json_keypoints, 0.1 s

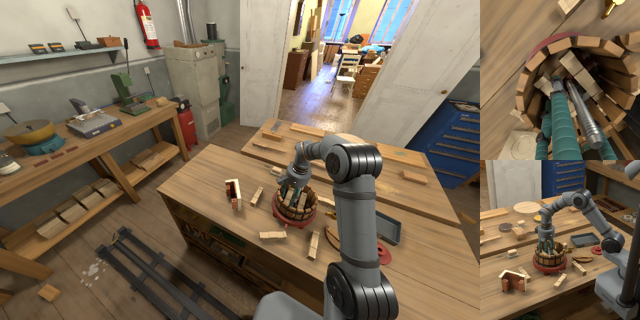R 558 222 91, 1 1 -100, 1 -100 -1, 56. Base. Camera 14 209 761, 66 36 -66, 48 -88 0
{"arm": {"points": [557.0, 221.6, 210.8, 557.7, 260.3, 91.0, 558.2, 184.3, 90.6]}, "base": [0.0, 0.0, 0.000]}

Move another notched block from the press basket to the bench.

{"arm": {"points": [557.1, 221.7, 210.8, 557.8, 240.3, 90.9, 558.1, 204.3, 90.7]}}
